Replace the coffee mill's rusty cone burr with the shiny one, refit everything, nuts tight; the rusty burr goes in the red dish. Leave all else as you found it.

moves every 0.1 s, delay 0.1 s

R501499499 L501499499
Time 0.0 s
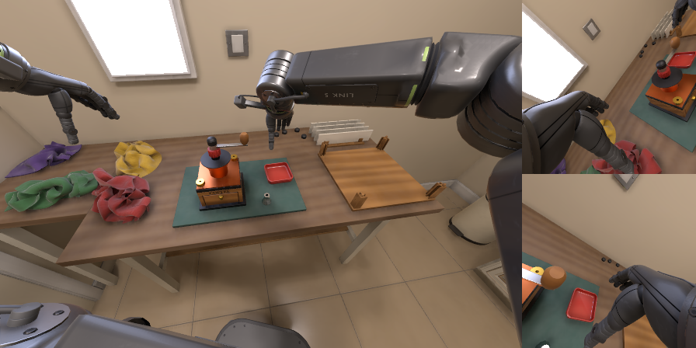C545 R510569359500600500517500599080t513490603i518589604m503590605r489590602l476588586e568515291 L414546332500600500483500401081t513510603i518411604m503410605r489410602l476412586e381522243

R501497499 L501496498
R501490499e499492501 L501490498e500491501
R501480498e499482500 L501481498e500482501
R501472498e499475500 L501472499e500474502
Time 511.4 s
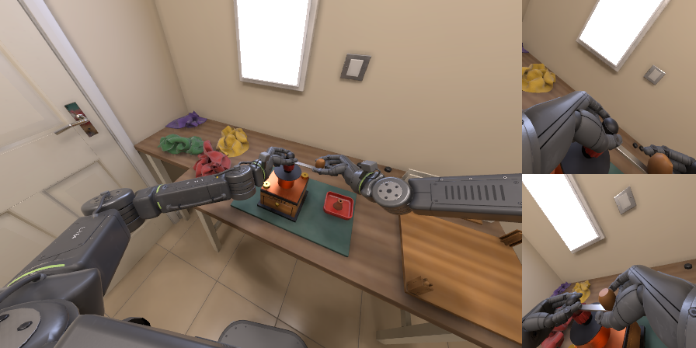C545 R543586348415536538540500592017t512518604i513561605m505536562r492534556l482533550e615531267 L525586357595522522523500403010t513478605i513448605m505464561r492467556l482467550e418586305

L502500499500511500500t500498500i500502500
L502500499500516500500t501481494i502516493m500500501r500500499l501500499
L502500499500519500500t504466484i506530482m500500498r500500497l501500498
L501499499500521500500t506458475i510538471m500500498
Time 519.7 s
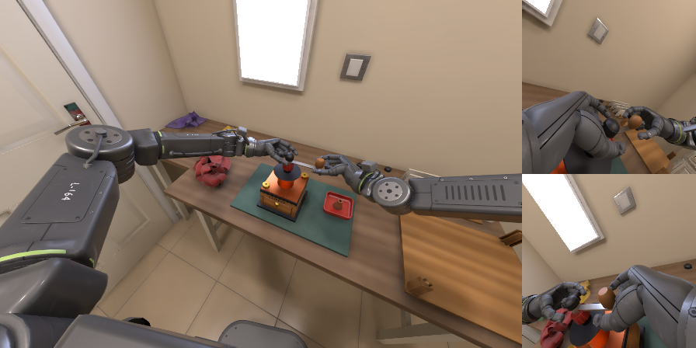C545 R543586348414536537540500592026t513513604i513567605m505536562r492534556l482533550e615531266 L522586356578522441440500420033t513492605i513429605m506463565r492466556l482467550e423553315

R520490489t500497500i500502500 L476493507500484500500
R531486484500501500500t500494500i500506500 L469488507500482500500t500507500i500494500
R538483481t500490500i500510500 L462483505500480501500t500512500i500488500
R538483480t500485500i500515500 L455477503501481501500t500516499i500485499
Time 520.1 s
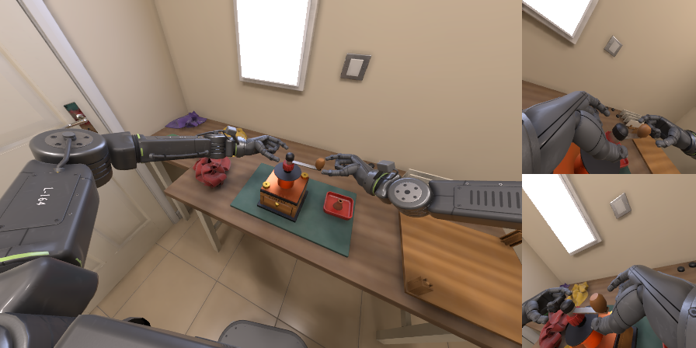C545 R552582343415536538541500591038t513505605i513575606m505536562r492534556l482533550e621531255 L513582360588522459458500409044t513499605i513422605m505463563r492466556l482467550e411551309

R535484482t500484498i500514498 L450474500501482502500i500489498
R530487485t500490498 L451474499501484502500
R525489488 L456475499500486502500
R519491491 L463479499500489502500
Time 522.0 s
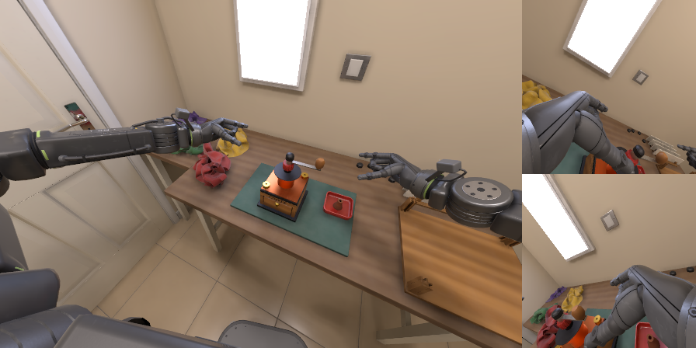C545 R568576337415536538541500591059t512490603i513586605m505536562r492534556l482533550e629540236 L486568361596527488488499401059t513510603i513415605m505463563r492466556l482467550e391541291

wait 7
Ri500503499
hold
hold
hold
hold
hold
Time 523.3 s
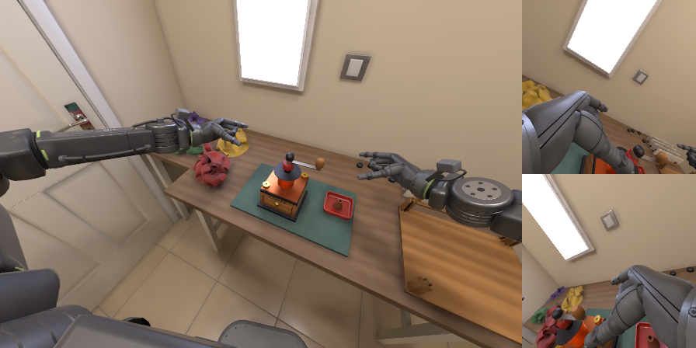C545 R568576337415536538541500591060t512490603i513588604m505536562r492534556l482533550e629540236 L486568361596527488488499401059t513510603i513415605m505463563r492466556l482467550e391541291

hold
hold
hold
hold
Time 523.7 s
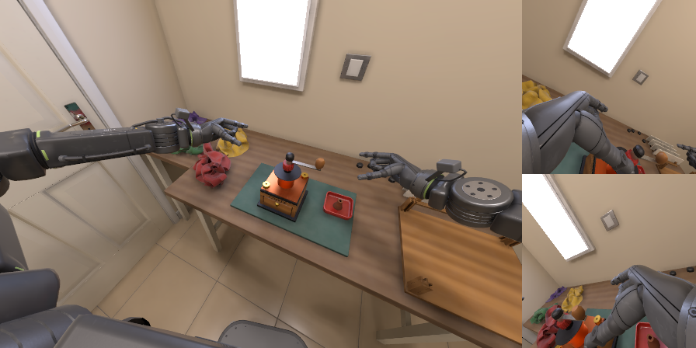C545 R568576337415536538541500591060t512490603i513588604m505536562r492534556l482533550e629540236 L486568361596527488488499401059t513510603i513415605m505463563r492466556l482467550e391541291

hold
hold
hold
hold
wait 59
done
